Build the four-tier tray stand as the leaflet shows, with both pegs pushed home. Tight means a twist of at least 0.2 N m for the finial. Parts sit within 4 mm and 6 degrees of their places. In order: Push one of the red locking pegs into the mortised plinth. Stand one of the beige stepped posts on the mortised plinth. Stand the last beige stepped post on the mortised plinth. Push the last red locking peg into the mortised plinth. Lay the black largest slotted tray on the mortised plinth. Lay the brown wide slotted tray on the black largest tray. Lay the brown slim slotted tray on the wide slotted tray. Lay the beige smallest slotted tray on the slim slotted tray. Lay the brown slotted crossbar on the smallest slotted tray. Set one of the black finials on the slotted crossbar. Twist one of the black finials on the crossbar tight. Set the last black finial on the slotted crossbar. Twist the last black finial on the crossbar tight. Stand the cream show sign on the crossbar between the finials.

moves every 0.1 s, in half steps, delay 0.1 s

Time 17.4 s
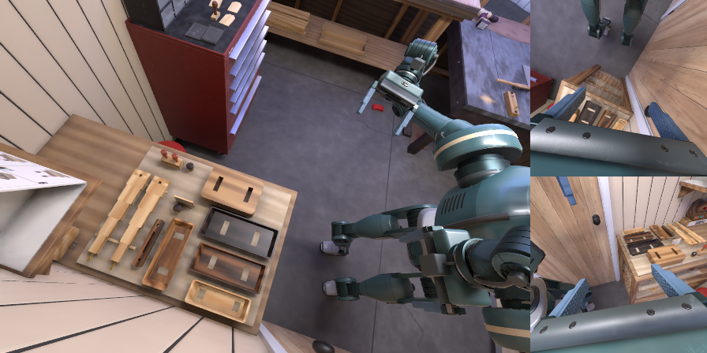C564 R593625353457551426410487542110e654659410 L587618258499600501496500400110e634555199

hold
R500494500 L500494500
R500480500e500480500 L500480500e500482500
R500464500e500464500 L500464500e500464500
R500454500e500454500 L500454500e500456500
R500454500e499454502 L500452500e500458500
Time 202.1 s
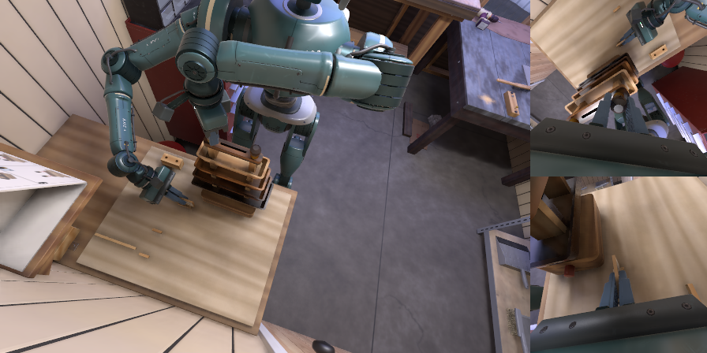C564 R457696316568570479470500405004e407638399 L481620331500600500477500597026e556569328

L499502502502612499500
L499502502500612500500
L499502502502612501500
L500502500502610501500
L500502500500610500500
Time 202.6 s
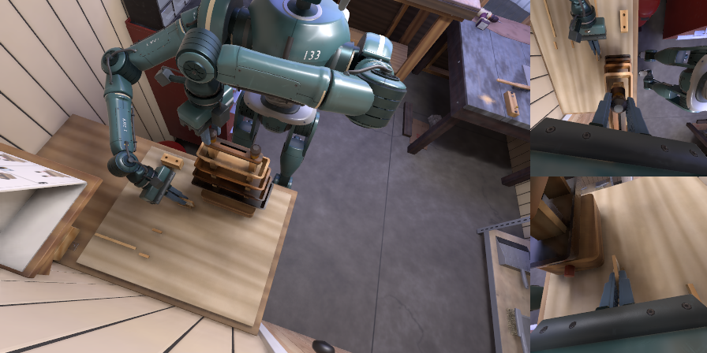C564 R457696316568570479470500405004e407638399 L481620331499600500572500569026e555575325

L499502502500612500500
L499502502500612500500e496516493
L498502501502612499500
L498502501502612501500
L499502502501612502500
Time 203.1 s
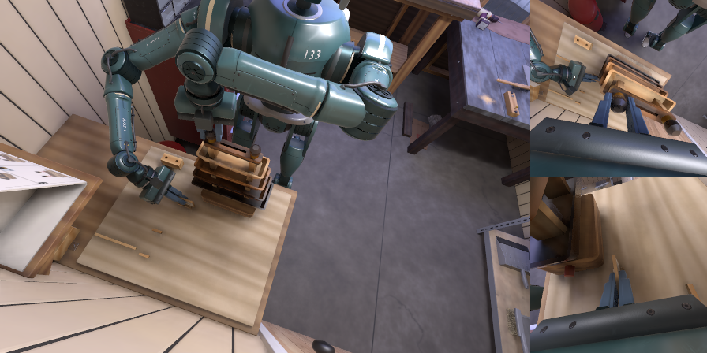C564 R457696316568570479470500405004e407638399 L481620331500600501598500482026e554579323

L498502501501610502500
L498502501501610502500
L498502501502604501500
L499502502501566502500
L499502502501524502500
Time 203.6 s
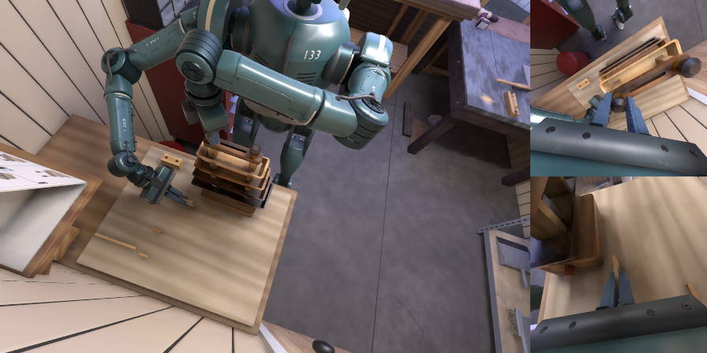C564 R457696316568570479470500405004e407638399 L481620331500600501541501409026e553585321

hold
hold
L498502501502454499510
L498502501502406499508e506482505
L500502500500388500500
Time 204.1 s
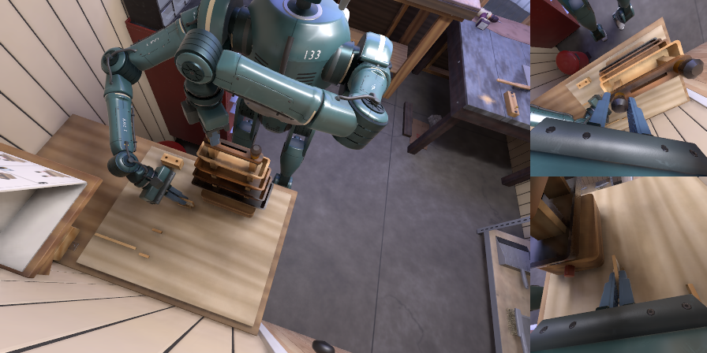C564 R457696316568570479470500405004e407638399 L480620332500600501565501424033e553583322

L502500499500388500500
L500500500500390500500
L499498498500390500500
L499500498498388501500
L500500500500388500500
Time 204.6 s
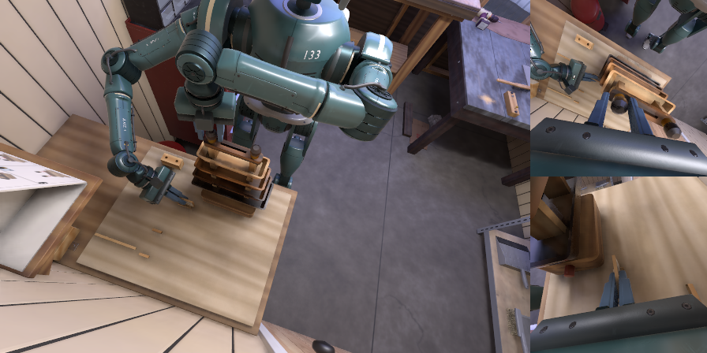C564 R457696316568570479470500405004e407638399 L480620331499600501600501508034e554580323

L500500500500390500500e505476511
L502500499500388500500
L500498500500390500500
L500498500500388500500
L500500500500388500500
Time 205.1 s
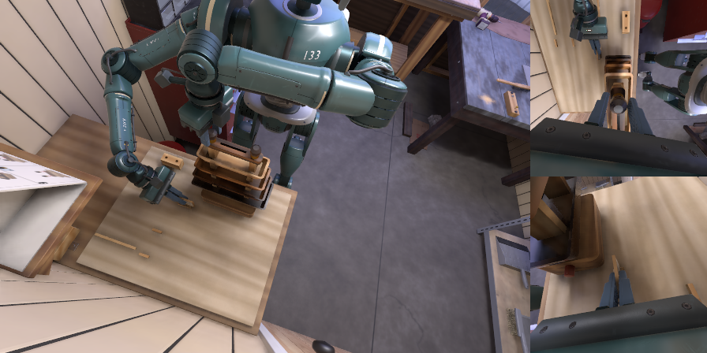C564 R457696316568570479470500405004e407638399 L481620331499600500544500590034e556574325

L500500500500388500500e503472516
L500500500500390500500
L500500500500388500500
L500500500500390500500
L499498498500390500500
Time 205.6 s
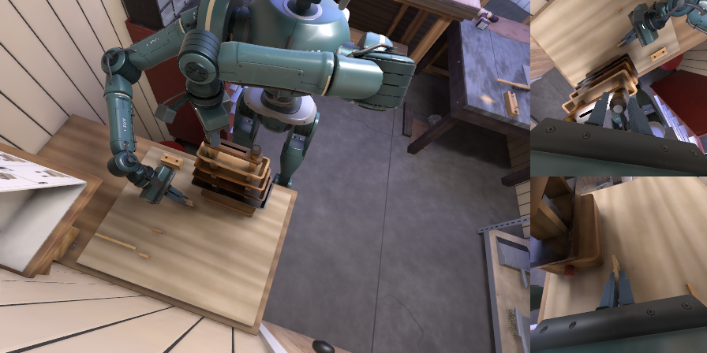C564 R457696316568570479470500405004e407638399 L481620332499600500444500583034e556567329

L502500499499390498500
L502500499499388498500e498470528
L500498500500390500500
L500498500500388500500
L500500500500390500500
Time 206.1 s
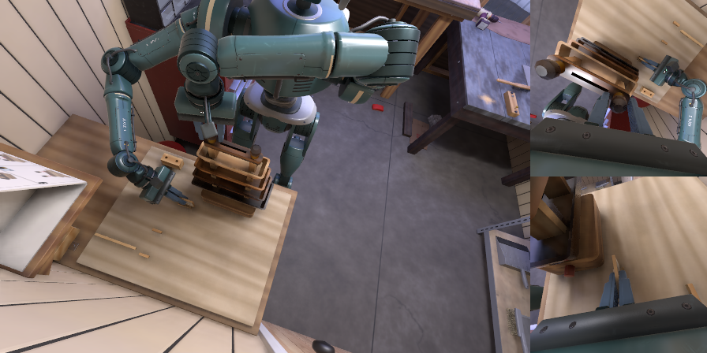C564 R457696316568570479470500405004e407638399 L481620332500600500400500495034e555560335

L499500498500404500466
L500500500500482500500
L500500500500564500500
L500500500500604500500
L500502500500612500500e503522476
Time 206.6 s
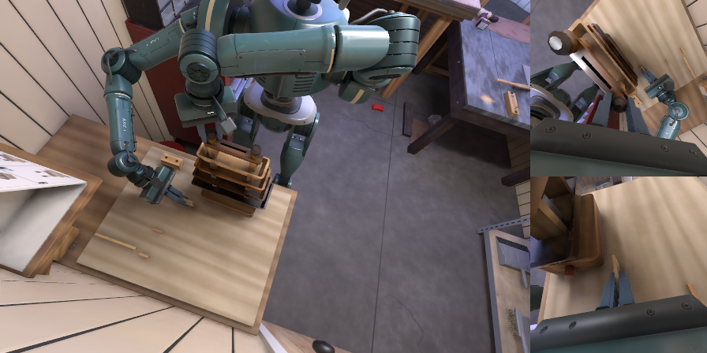C564 R457696316568570479470500405004e407638399 L481620331500600500402500478026e555558338

L500502500500612500500
L500502500500610500500
L500502500500610500500
L498502501500612500500
L498502501500612500500
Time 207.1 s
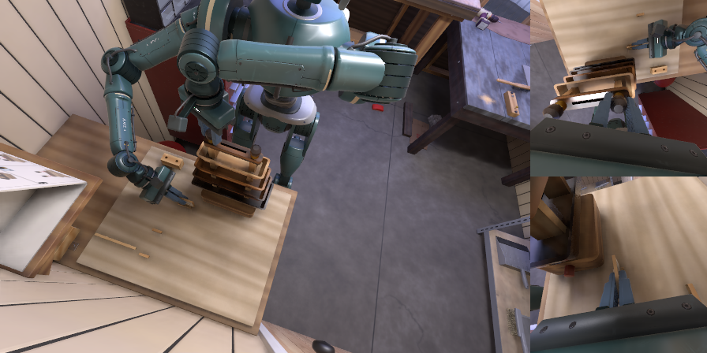C564 R457696316568570479470500405004e407638399 L481620331500600500432500573026e556565331

L500502500500610500500
L500502500501610502500e502520485
L498502501501612502500
L499502502500610500500
L498502501500612500500
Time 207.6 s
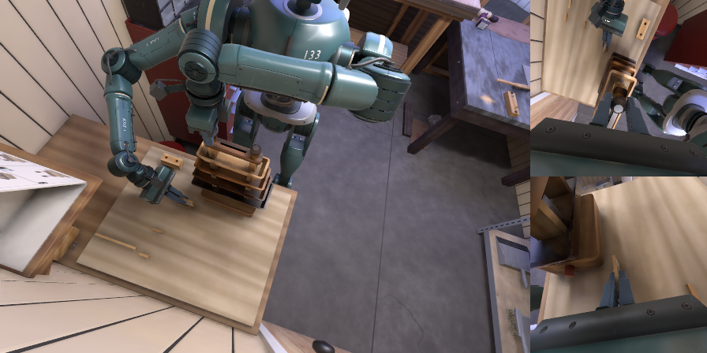C564 R457696316568570479470500405004e407638399 L481620331499600500528500596026e556571326

L500502500500612500500
L500502500500612500500
L499504502500610500500
L498504501500610500500
L498504501501612502500e496518493
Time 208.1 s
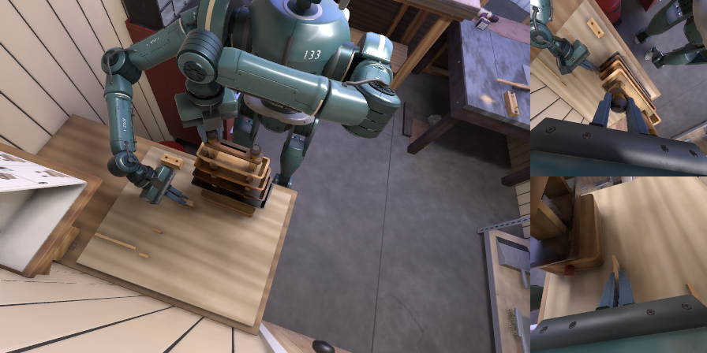C564 R457696316568570479470500405004e407638399 L481620331499600500599501515026e555579323

L498504501502614501500
L499504502500612500500
L499504502500612500500
L498504501501610502500
L498504501502604501500
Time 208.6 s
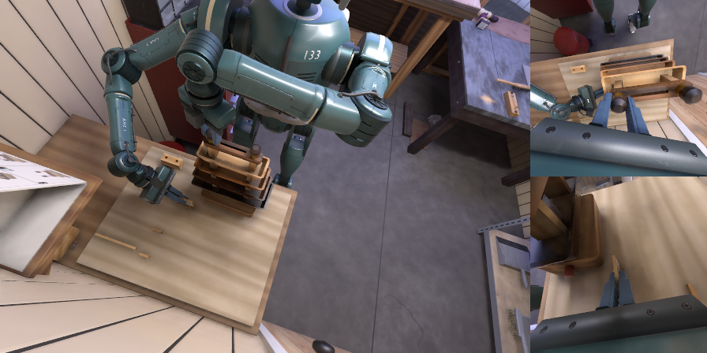C564 R457696316568570479470500405004e407638399 L481620331499600501570501429026e554583322

L499504502502566499500
L499504502500524500500
hold
hold
L500500500500500500500
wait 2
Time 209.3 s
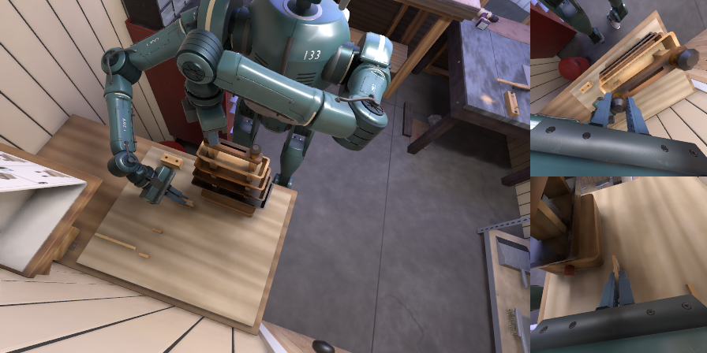C564 R457696316568570479470500405004e407638399 L481620331500600501536501407026e553585321

hold
L498502501500452500510e506474507
L498502501500406500508
L498502501500390500500
L500502500500388500500e507476508
L499500498500388500500
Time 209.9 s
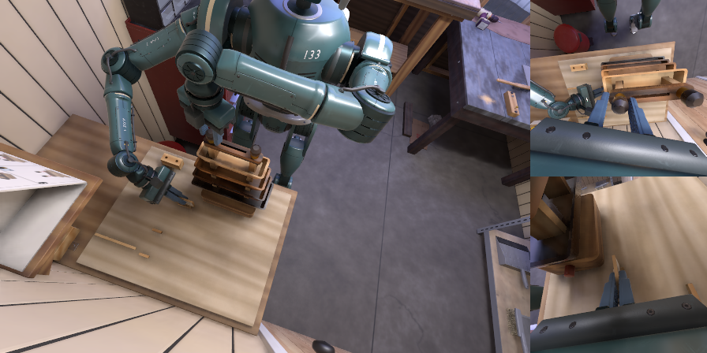C564 R457696316568570479470500405004e407638399 L480621332499600501585501448034e554581322

L502498499500390500500
L500500500500390500500
L500500500500390500500
L500500500500390500500
L500500500500388500500e504474513
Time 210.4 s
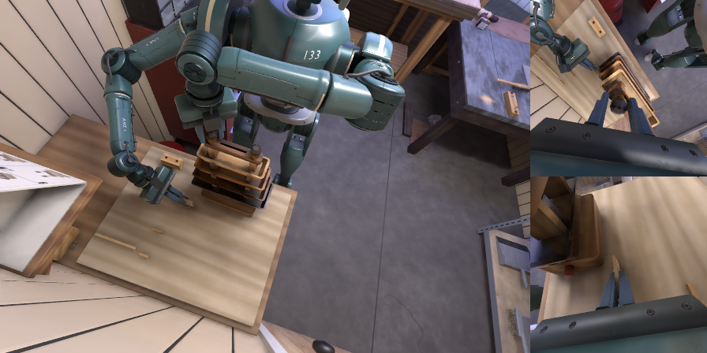C564 R457696316568570479470500405004e407638399 L481621332499600500588500547034e555575325

L500500500500388500500
L500500500500390500500
L500500500500390500500
L500500500500390500500
L502498499500390500500
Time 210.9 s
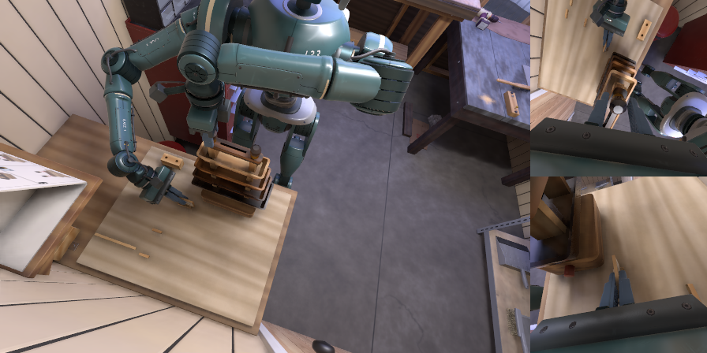C564 R457696316568570479470500405004e407638399 L481621332499600500504500600034e556569328

L501498498500388500500
L499500498499388498500
L500500500499388498500
L500500500500388500500
L500500500500388500500
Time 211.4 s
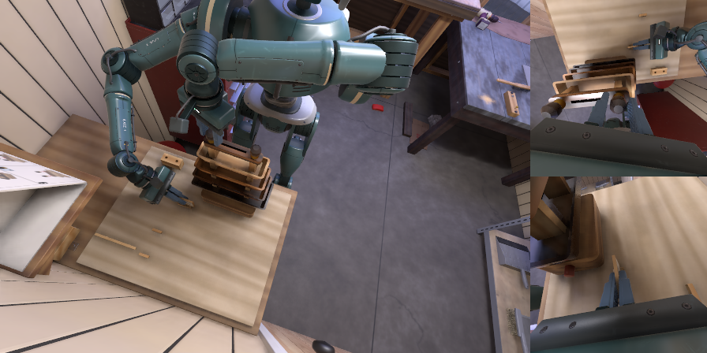C564 R457696316568570479470500405004e407638399 L481621331500600500416500554034e556563333

L500500500500390500500
L500498500500388500500
L500498500499388498500e494472535
L500500500499406498466
L500500500500482500500
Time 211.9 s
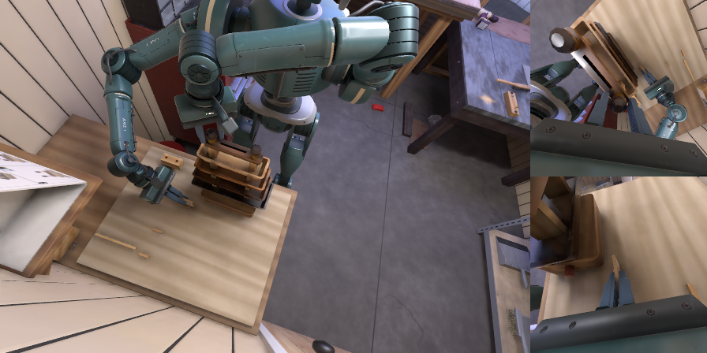C564 R457696316568570479470500405004e407638399 L481621332500600501410501456034e554556340

L500500500500564500500
L499502498500604500500
L499502498500612500500
L500502500500612500500
L500502500501612502500
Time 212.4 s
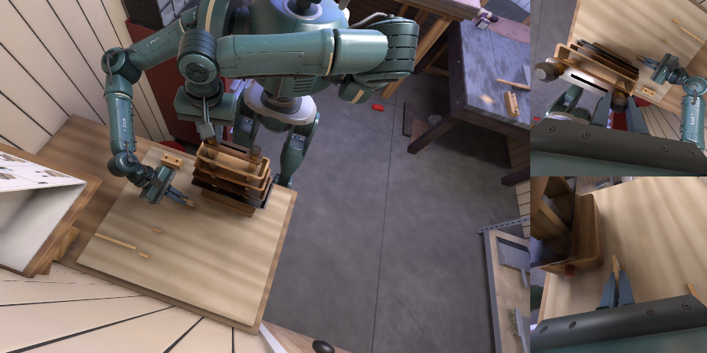C564 R457696316568570479470500405004e407638399 L481621331500600500402500520026e555559337

L500502500501610502500e504524478
L498502501500610500500
L498502501500612500500
L500502500502612499500
L500502500502610499500
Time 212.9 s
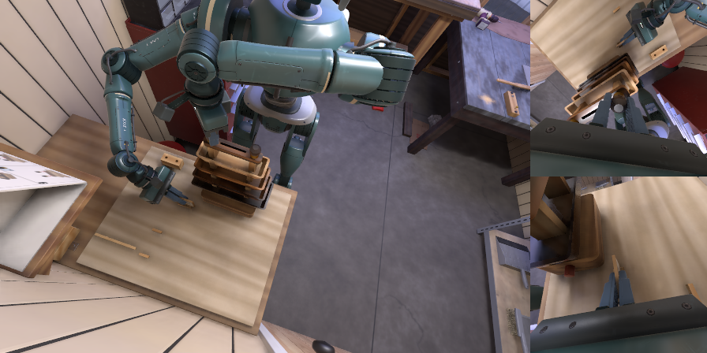C564 R457696316568570479470500405004e407638399 L481621331500600500467500594026e556566330

L498502501500612500500e499522484
L499502502500612500500
L499504502502610499500
L500504500502612501500
L500504500502612501500
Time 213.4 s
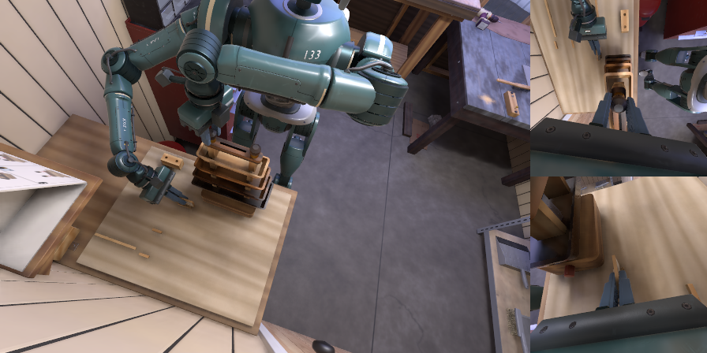C564 R457696316568570479470500405004e407638399 L481620331499600500565501576026e555573326

L499504502500610500500e498518492
L499504502500610500500
L499504502500612500500
L498504501500612500500
L498504501500614500500
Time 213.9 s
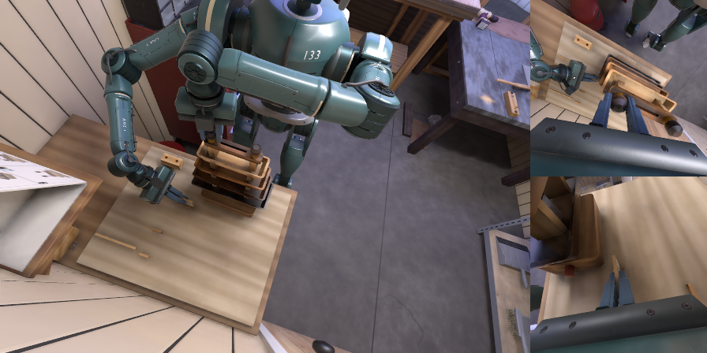C564 R457696316568570479470500405004e407638399 L481620331499600500599501483026e555579323

L499504502502612499500
L499504502502610499500
L499504502501604502500
L499504502501566502500
L499504502502524499500
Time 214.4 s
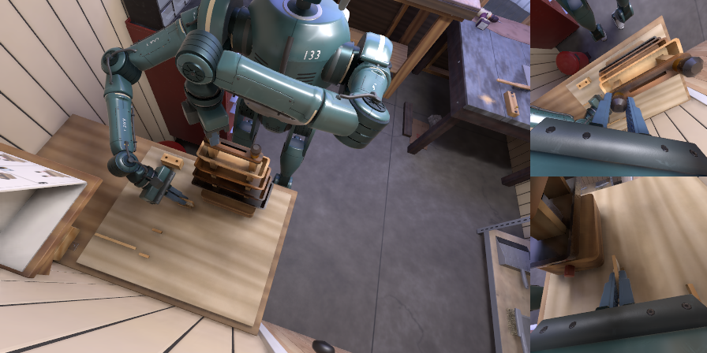C564 R457696316568570479470500405004e407638399 L481621331499600500541501409026e553584321

L499504502502504499500
hold
L500500500500500500500
hold
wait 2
L499502502500452500510
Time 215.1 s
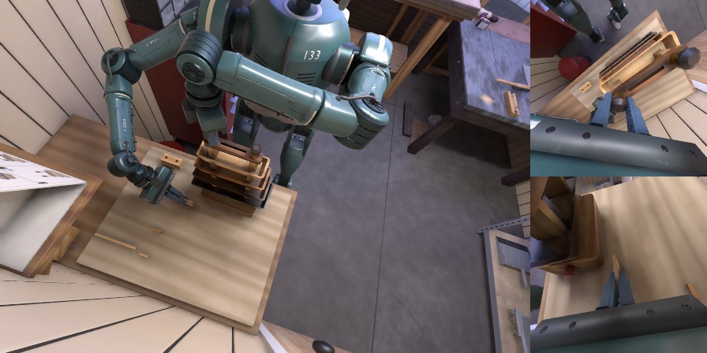C564 R457696316568570479470500405004e407638399 L481621331499600501537501407026e553585321

L499504502500406500508
L500502500500390500500
L502500499500390500500
L502500499500388500500
L500500500500388500500
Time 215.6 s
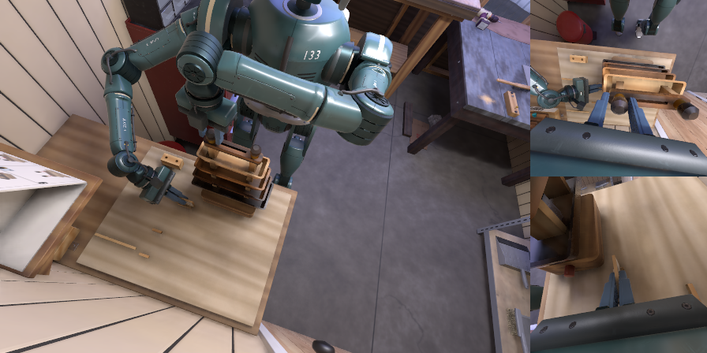C564 R457696316568570479470500405004e407638399 L481621332499600501594501467034e554582322

L498500501500388500500
L499500498500390500500e505476509
L500500500500390500500
L502498499500388500500
L500500500500388500500
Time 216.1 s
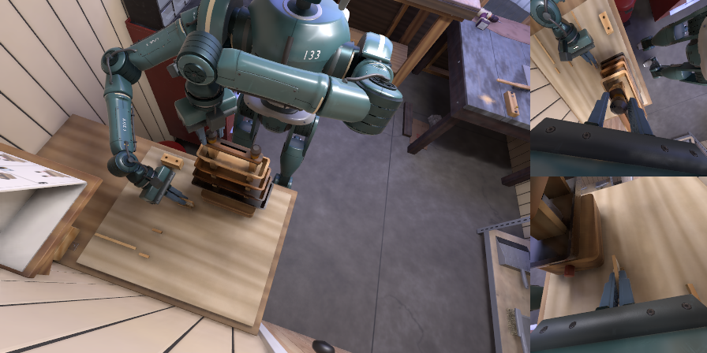C564 R457696316568570479470500405004e407638399 L481621332499600500577500564034e555577324

L500500500500388500500
L500500500500390500500e503472516
L500500500500388500500
L500500500500388500500
L499500498499390498500
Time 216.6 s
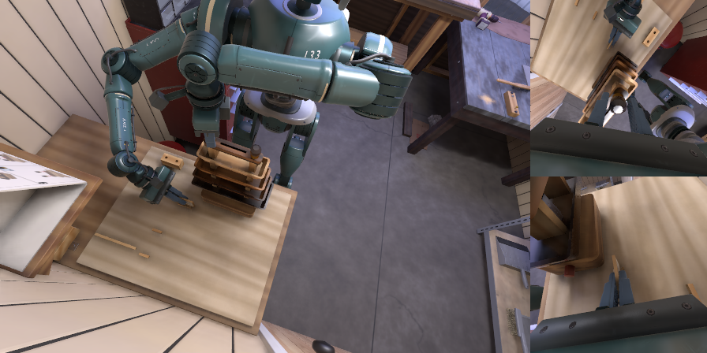C564 R457696316568570479470500405004e407638399 L481621332499600500483500599034e556570327

L499498498499390498500
L500498500500390500500
L502500499500388500500
L502500499500390500500e499470525
L500500500500390500500
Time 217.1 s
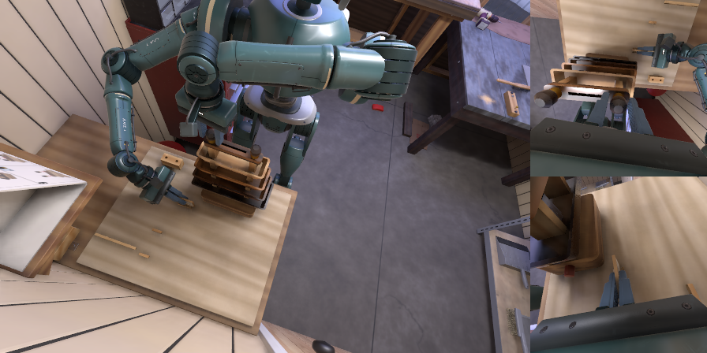C564 R457696316568570479470500405004e407638399 L481621331500600501406500535034e556564332

L500498500499388498500
L500500500499388498500
L500500500500404500466
L500500500500482500500
L500500500500564500500
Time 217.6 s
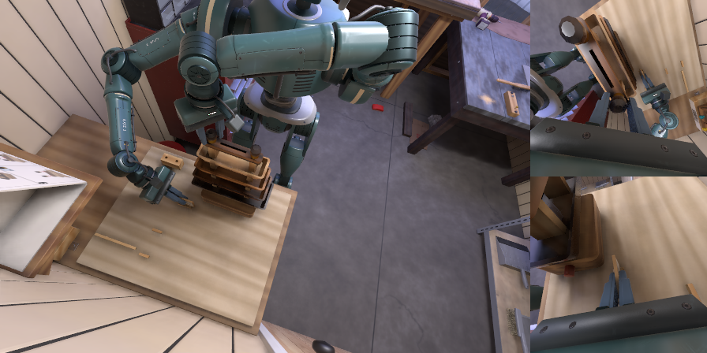C564 R457696316568570479470500405004e407638399 L481621332500600501415501448027e555557339

L500500500500604500500
L500500500500610500500
L500502500500612500500
L500502500501612502500e502522479
L500502500501610502500
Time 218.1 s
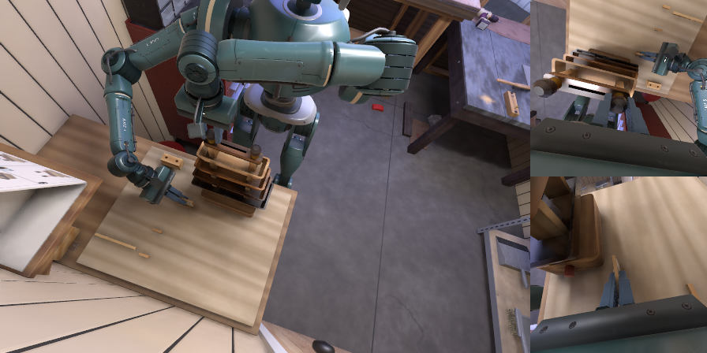C564 R457696316568570479470500405004e407638399 L481621331500600500408500539026e556563333

L498502501500612500500
L498502501500612500500
L500502500502610499500
L500502500502610499500
L498502501502612499500
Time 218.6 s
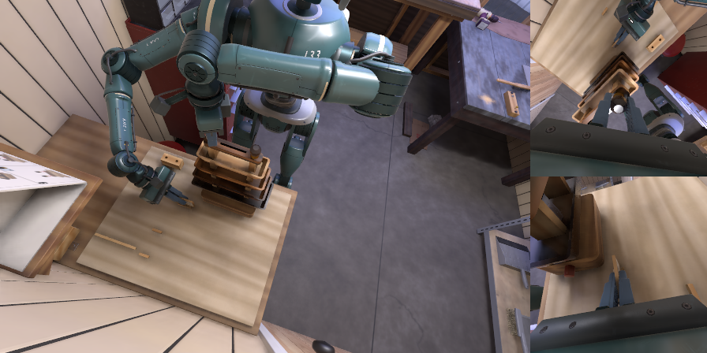C564 R457696316568570479470500405004e407638399 L481621331500600500497500600026e556571327

L499502502501612502500e499520488
L499502502501612502500
L498502501502612499500
L498502501502612499500
L499502502500612500500
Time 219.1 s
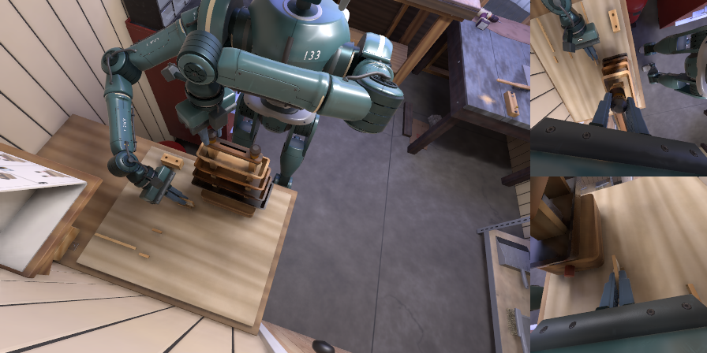C564 R457696316568570479470500405004e407638399 L481621331499600500579501561026e555576324

L501502502500612500500
L500502500502612499500
L498502501502612499500e496516495
L499502502500612500500
L499504502501612502500
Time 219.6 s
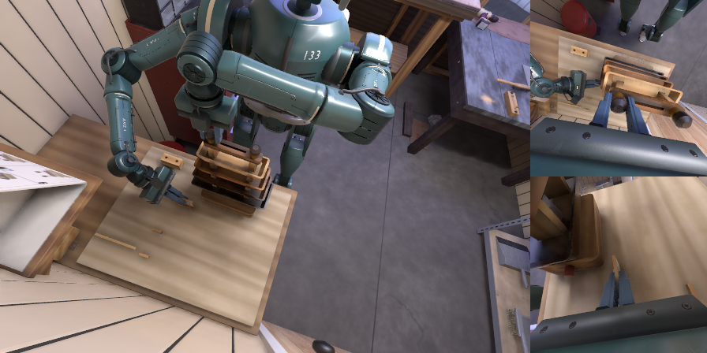C564 R457696316568570479470500405004e407638399 L481621331499600500588501453025e554582322

L500504500502612501500
L498504501502604499500
L499502502500564500500
hold
hold
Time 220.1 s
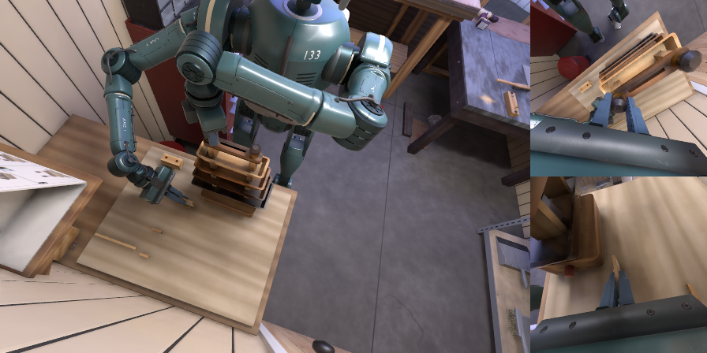C564 R457696316568570479470500405004e407638399 L481621332500600500537500407026e553585321

L500504500502500501500
hold
L498502501
hold
L498502501500492500510
L498502501500456500508
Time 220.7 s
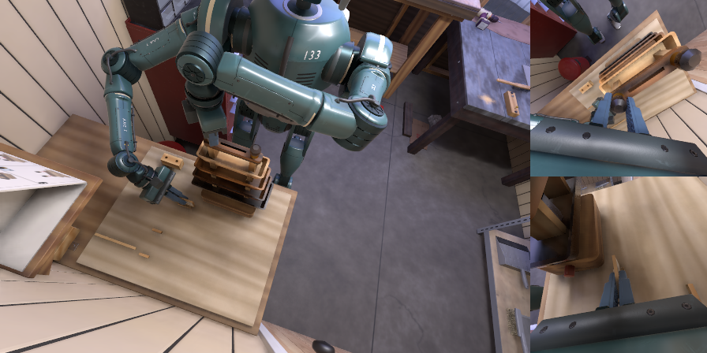C564 R457696316568570479470500405004e407638399 L481621331500600501537501407026e553586321

L498502501502418499500
L500500500502400499500
L502500499500396500500e509480504
L500500500498396501500
L500500500500396500500
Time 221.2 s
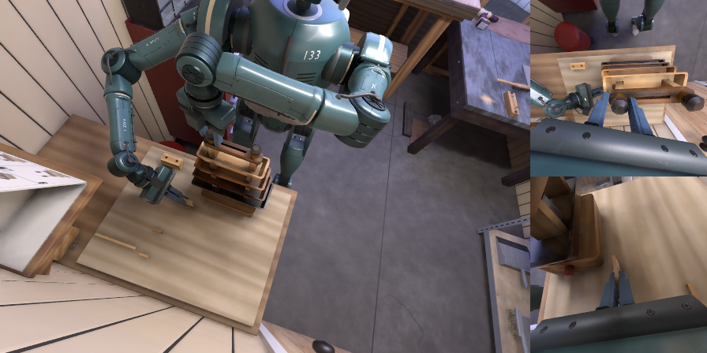C564 R457696316568570479470500405004e407638399 L481621332500600501588501452034e554583322

L500500500500396500500
L499498498500396500500
L500500500500396500500
L500500500500398500500e505478509
L502500499500398500500
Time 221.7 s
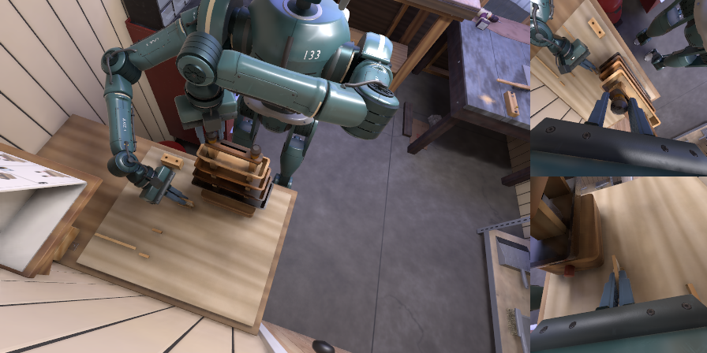C564 R457696316568570479470500405004e407638399 L480621332499600501589501545034e555578323

L500498500500398500500
L500500500500398500500
L500500500500398500500
L500500500500398500500e503474516
L500500500500410500466
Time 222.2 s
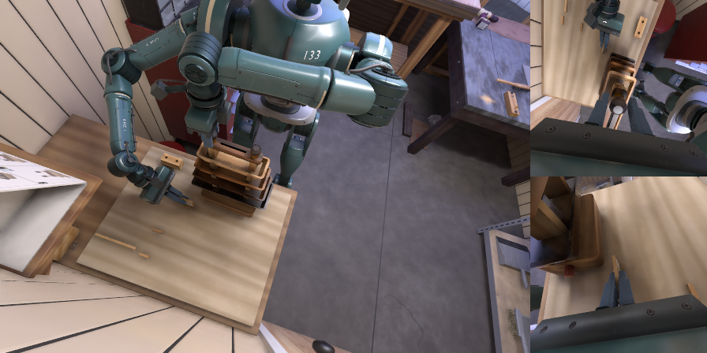C564 R457696316568570479470500405004e407638399 L481621332499600500514500599034e556573326

L500500500500482500500
L500500500500560500500
L500500500500596500500
L500500500500602500500
L500500500500602500500
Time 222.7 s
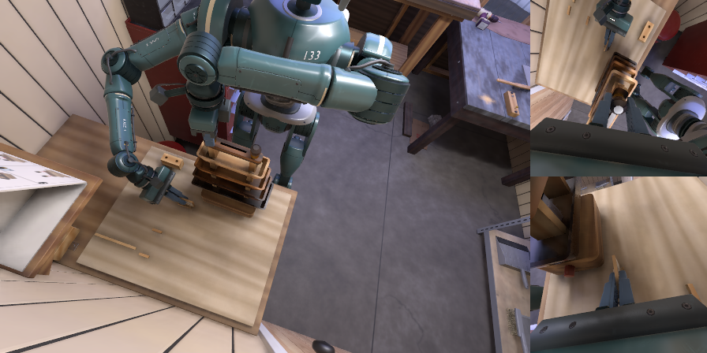C564 R457696316568570479470500405004e407638399 L481621332499600500518500598026e556573326

L498500501500598500500
L498500501500576500500
L500500500500476500500
L502500499
hold
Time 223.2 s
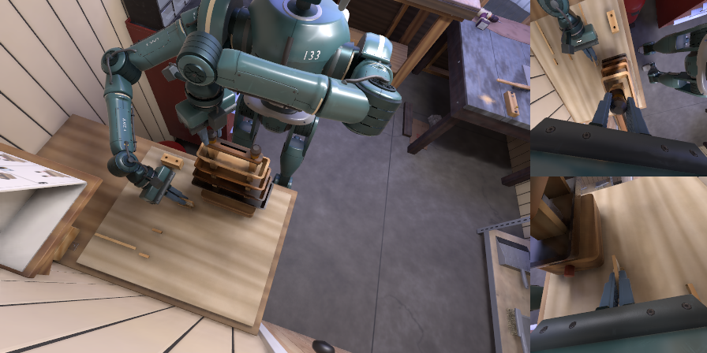C564 R457696316568570479470500405004e407638399 L480621332499600500566500575026e555577324

hold
hold
L500500500500538500500
L500500500500570500500
L500500500500554500500
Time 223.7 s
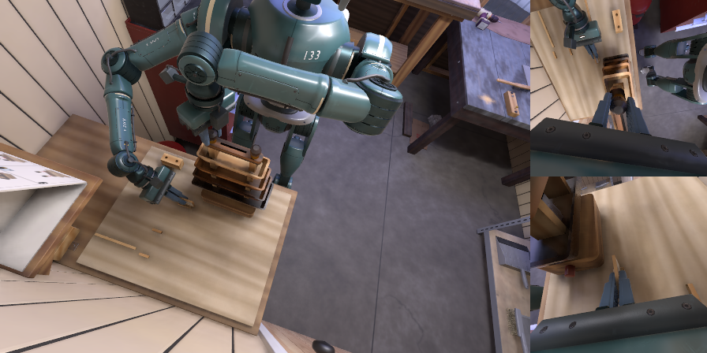C564 R457696316568570479470500405004e407638399 L481621331499600500572500569026e555577324

L500500500500522500500
hold
hold
L500500500500502500512
L500498500500500500500
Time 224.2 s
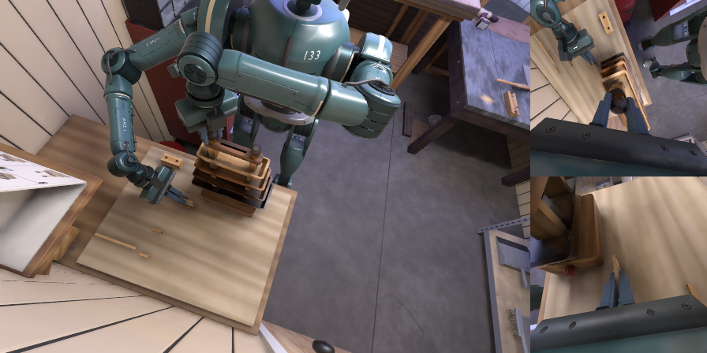C564 R457696316568570479470500405004e407638399 L481621331499600500583501556027e555578323

L500492500
L502482499
L504470499500498500500
L511462495500496500500
L526460488500488500500
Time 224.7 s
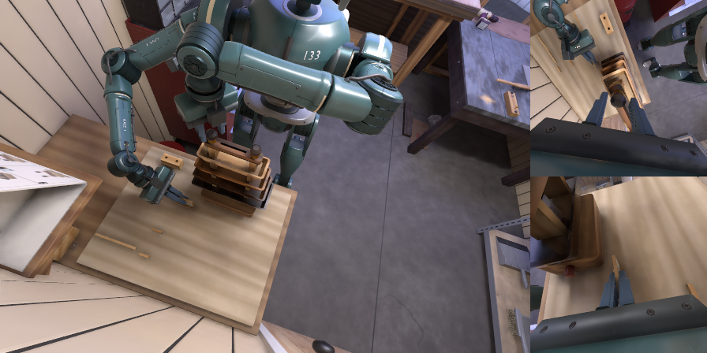C564 R457696316568570479470500405004e407638399 L481616331499600500582501557038e555577324

L544464481500480500504
L566476477500472500500
L580488475499468498500e581484485
L580496475499468498500
L569502478499472498500
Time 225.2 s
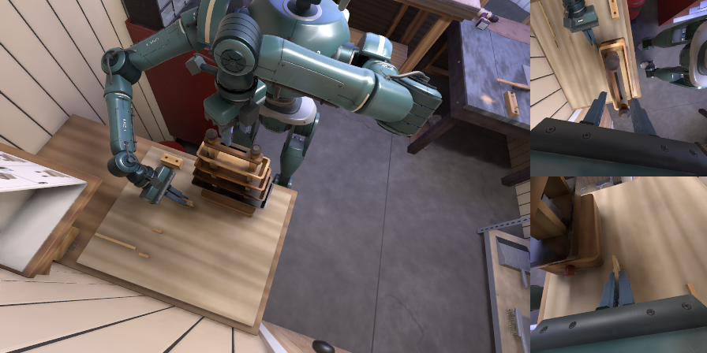C564 R457696316568570479470500405004e407638399 L497610326499600500567501574042e568572322

L549506484500478500500
L532506489500486500500
L517504495
L504502499499498498500
hold
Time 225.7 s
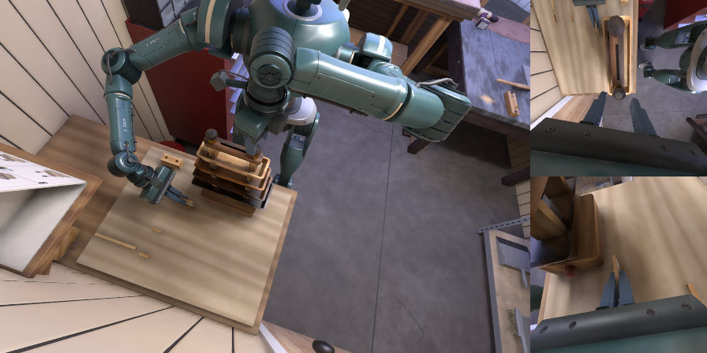C564 R457696316568570479470500405004e407638399 L507611322499600499556501583042e581572320

hold
hold
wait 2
L500506500
L502514499
L502524499
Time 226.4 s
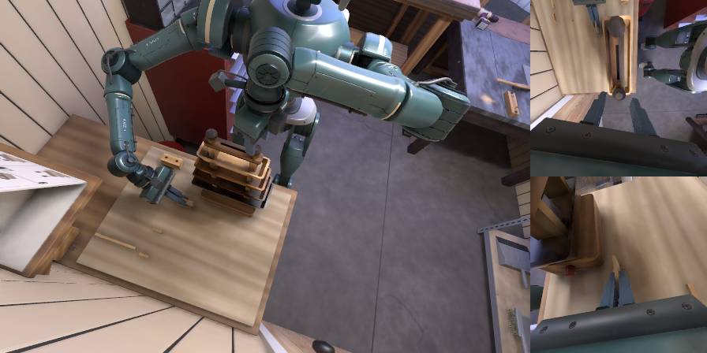C564 R457696316568570479470500405004e407638399 L507611322500600499556501583042e580572320

L501528502
L500530500
L500528500
L500524500
L500518500
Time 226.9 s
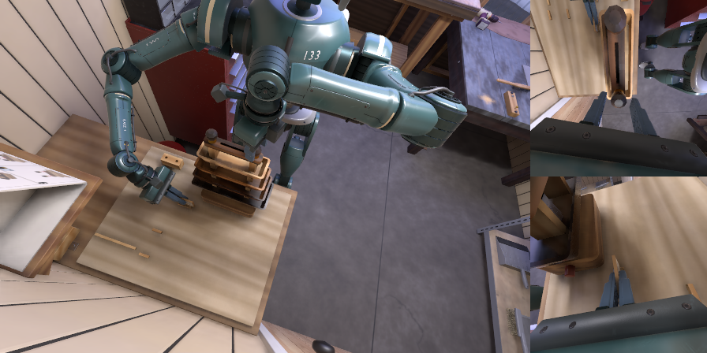C564 R457696316568570479470500405004e407638399 L507619322500600499556501583042e581576318

hold
hold
L500500500501500502460
L500500500501500502460
L500500500500500500461
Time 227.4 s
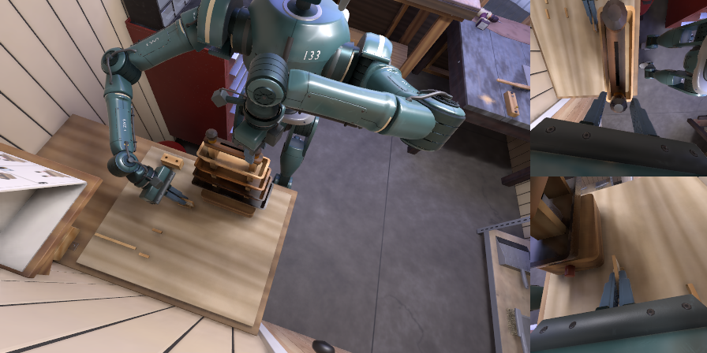C564 R457696316568570479470500405004e407638399 L507621322499600499556501583039e582577317

hold
hold
hold
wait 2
L500500500500506500500
L500500500500532500500
